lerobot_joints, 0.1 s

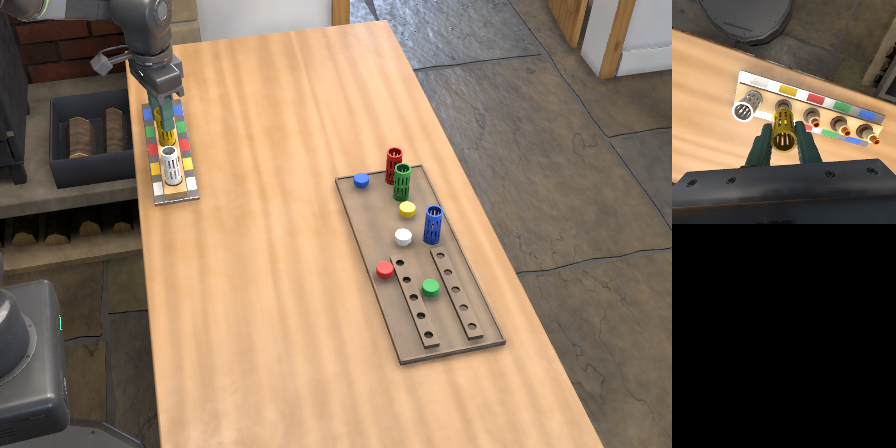R joints -51 31 89 0 60 31, 404 320 119, 0 0 -100, -33 94 0, 27. Torso joints 448. Base. Camera 359 -895 1040, 20 68 -71, 96 -28 0
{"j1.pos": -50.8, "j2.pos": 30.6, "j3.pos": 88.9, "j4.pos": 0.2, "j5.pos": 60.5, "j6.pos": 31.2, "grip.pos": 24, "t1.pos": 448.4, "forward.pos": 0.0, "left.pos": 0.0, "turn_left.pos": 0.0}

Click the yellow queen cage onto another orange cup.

{"j1.pos": -50.8, "j2.pos": 30.9, "j3.pos": 89.1, "j4.pos": 0.2, "j5.pos": 60.0, "j6.pos": 31.2, "grip.pos": 1, "t1.pos": 448.3, "forward.pos": 0.0, "left.pos": -0.1, "turn_left.pos": 0.0}
